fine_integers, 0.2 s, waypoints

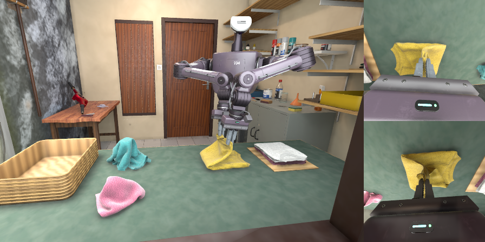R 455 81 134, 28 6 -96, -63 76 -14, 4. L 547 157 134, 3 -15 -99, 65 -75 13, 7. Base. Camera 1335 398 453, -81 -52 -27, -54 84 0
45477,8096,13368,-9962,26740,-592,393,54692,15750,13400,28061,10363,-342,684,0,0,0

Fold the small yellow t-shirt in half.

45693,7759,13168,-9970,26753,-561,0,54908,15412,13200,28082,10378,-360,761,-898,1094,4
